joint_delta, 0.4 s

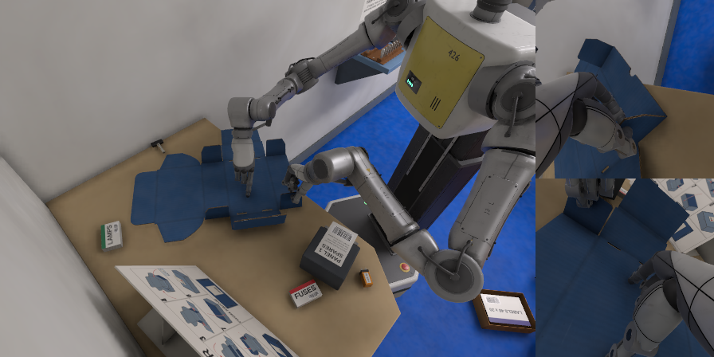R joints 37 27 -39 96 62 -72 -27, 622 -64 13, 0 -1 -100, 24 97 0, 75, tips 9 -10 132, 16 114 134, 7 47 80, -11 44 71. L joints 36 41 -56 127 45 -70 -25, 519 73 56, 38 13 -91, 8 98 17, 0, tips 19 -45 122, 19 -58 123, 7 -48 68, -12 -47 60. Torso joints 762. Base. Camera 776 581 814, -21 -60 -77, -96 28 4

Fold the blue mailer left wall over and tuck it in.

R498495496483500508489485t501504501i500494502m500500500r500500500 L523507511479548499486500t502478489i504520486m500500500r500500500 B500500500
